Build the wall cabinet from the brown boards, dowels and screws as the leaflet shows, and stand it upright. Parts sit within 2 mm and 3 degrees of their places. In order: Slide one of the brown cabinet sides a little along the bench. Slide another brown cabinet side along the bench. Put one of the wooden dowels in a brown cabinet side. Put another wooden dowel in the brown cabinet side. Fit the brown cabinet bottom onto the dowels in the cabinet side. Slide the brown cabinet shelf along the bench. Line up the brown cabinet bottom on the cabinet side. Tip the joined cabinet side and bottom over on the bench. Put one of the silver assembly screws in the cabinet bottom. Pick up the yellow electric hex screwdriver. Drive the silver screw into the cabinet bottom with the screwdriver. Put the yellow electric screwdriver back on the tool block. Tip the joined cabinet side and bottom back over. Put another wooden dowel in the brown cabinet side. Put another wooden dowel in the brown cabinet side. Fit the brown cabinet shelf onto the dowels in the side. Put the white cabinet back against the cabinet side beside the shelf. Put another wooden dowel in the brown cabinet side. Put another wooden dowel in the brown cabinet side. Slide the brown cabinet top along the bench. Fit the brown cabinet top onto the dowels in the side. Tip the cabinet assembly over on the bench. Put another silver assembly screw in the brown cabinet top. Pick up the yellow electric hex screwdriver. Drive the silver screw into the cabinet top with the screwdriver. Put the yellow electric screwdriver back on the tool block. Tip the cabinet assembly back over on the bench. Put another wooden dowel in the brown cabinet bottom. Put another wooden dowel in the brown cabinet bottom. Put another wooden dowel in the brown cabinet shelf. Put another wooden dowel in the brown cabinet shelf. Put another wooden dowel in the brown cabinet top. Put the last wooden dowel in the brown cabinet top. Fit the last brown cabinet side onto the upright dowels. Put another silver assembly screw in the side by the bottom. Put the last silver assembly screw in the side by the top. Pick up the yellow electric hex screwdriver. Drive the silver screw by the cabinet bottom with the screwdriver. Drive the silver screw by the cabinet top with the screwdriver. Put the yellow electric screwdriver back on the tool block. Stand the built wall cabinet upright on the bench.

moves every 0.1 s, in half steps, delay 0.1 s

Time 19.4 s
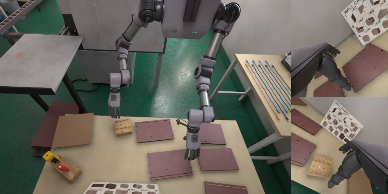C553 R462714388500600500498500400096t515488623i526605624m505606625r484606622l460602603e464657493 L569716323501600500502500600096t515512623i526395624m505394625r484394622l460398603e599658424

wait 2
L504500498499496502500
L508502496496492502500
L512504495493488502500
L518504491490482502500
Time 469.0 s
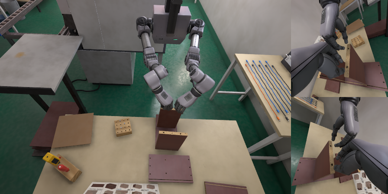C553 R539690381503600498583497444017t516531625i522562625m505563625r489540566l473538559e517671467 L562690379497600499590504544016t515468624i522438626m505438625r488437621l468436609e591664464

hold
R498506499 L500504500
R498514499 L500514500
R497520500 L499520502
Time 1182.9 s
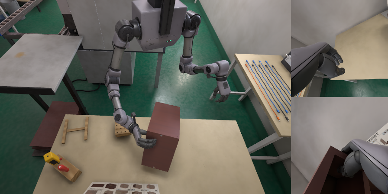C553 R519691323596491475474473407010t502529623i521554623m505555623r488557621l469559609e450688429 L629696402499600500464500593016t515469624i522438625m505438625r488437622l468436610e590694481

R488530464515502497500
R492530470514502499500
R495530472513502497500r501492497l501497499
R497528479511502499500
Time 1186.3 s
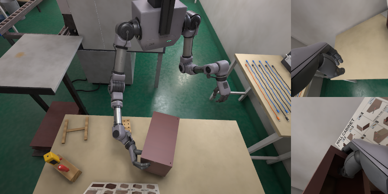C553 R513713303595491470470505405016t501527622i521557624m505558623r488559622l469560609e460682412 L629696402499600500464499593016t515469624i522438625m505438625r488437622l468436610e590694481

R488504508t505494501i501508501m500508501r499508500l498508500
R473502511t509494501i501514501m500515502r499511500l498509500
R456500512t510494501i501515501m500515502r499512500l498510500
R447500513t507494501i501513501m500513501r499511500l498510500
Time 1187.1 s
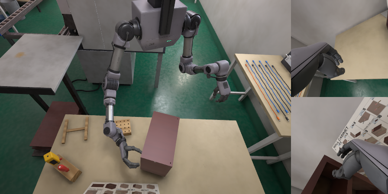C553 R496713308595492470470505405050t515514624i523579626m505581625r486579622l465580610e447682418 L629696402499600500464499593016t515469624i522438625m505438625r488437622l468436610e590694481

R442500514
R444500513
R451500511
R464500509
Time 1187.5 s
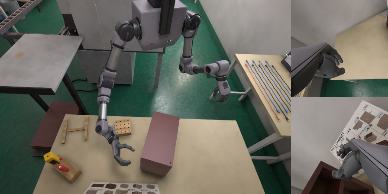C553 R484713311595492470470505405050t515514624i523579626m505580625r486579622l465580610e440679420 L629696402499600500464499593016t515469624i522438625m505438625r488437622l468436610e590694481

R481500505
hold
hold
hold
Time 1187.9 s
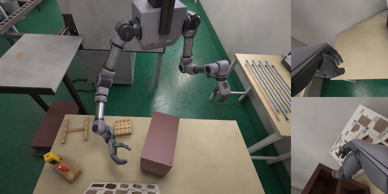C553 R482713312595492470470505405050t515514624i523579626m505579625r486579622l465580610e438679420 L629696402499600500464499593016t515469624i522438625m505438625r488437622l468436610e590694481

hold
hold
hold
hold
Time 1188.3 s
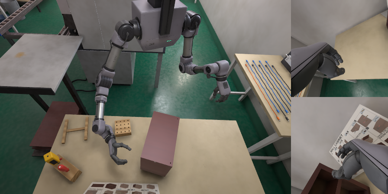C553 R482713312595492470470505405050t515514624i523579626m505579625r486579622l465580610e438679420 L629696402499600500464499593016t515469624i522438625m505438625r488437622l468436610e590694481

hold
hold
hold
hold
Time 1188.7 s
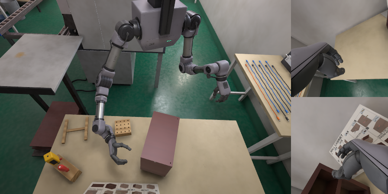C553 R482713312595492470470505405050t515514624i523579626m505579625r486579622l465580610e438679420 L629696402499600500464499593016t515469624i522438625m505438625r488437622l468436610e590694481

done
